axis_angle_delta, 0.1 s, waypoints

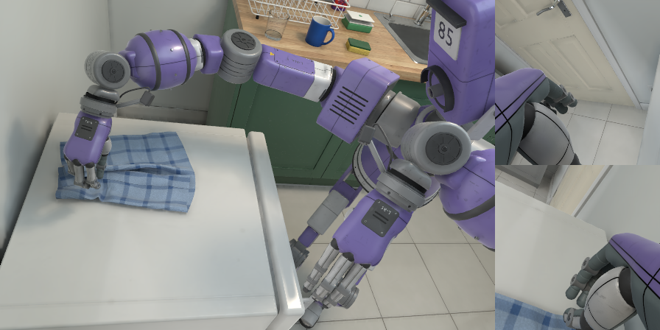R 617 -495 923, 0 1 -100, 90 43 0, 9, tips 15 36 123, 23 60 125, 6 59 125, -10 40 65. L 531 -34 1069, 0 0 -100, -100 0 0, 96, tips 15 12 123, 21 -106 124, 4 -106 125, -13 -107 122. Camera 872 -68 1510, -64 -29 -71, -59 77 23

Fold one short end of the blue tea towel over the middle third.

right position: -0.2 -2.0 -3.0; rotation: -0.13 -0.01 -0.99 5.5; gripper: 0.0; thumb: 0.1 0.8 -0.3; index: 0.0 -0.6 -0.2; middle: 0.0 -0.4 -0.2; ring: 0.0 0.0 -0.2
left position: 0.0 0.0 0.0
